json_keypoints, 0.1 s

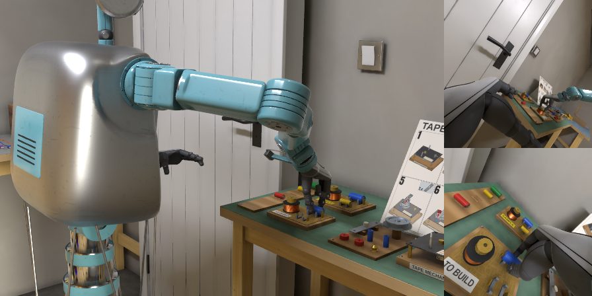R 491 -350 859, 0 -3 -100, 100 -3 0, 9, tips 15 29 124, 15 61 126, 7 45 63. L 363 85 902, -14 -98 -14, -97 17 -20, 96, tips 15 12 123, 21 -106 124, 4 -106 125. Base. Camera -603 -1310 1342, 61 76 -22, 78 -62 0
{"right": {"points": [491.3, -345.5, 978.6, 476.9, -349.1, 858.6, 505.8, -350.0, 858.7], "thumb": [14.7, 29.2, 124.4], "index": [15.3, 61.4, 125.9], "middle": [6.7, 44.8, 63.4]}, "left": {"points": [379.9, 202.3, 918.5, 306.6, 94.6, 890.2, 418.6, 74.9, 912.9], "thumb": [15.2, 12.0, 123.1], "index": [21.2, -105.6, 124.3], "middle": [4.1, -106.2, 125.3]}, "base": [0.0, 0.0, 0.000]}

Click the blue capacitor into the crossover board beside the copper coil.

{"right": {"points": [491.0, -345.4, 979.8, 481.3, -349.1, 859.8, 501.2, -349.8, 859.9], "thumb": [14.7, 33.1, 123.5], "index": [16.3, 56.4, 124.9], "middle": [6.6, 44.2, 66.4]}, "left": {"points": [379.8, 202.4, 918.2, 306.4, 94.8, 890.0, 418.5, 75.0, 912.6]}}
